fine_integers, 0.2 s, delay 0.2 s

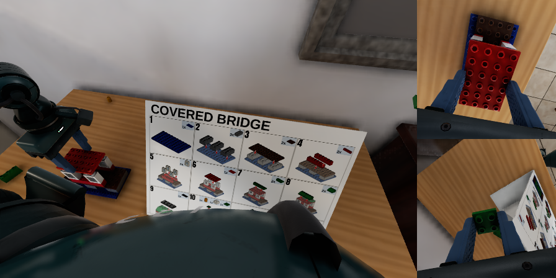R 440 -205 332, 1 1 -100, -99 16 -1, 31. L 227 432 121, 0 0 -100, -98 -21 0, 56. Base. Head 22 50. Camera 101 29 513, 59 24 -77, 37 -93 0
43983,-20451,33224,-20287,23868,12,3065,22656,43160,12121,24382,-19795,3,5646,0,0,0,3804,8784

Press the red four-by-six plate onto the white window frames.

43966,-20460,33238,-20285,23865,13,0,22695,43296,11719,24387,-19784,11,4675,-6,-8,0,3791,8781
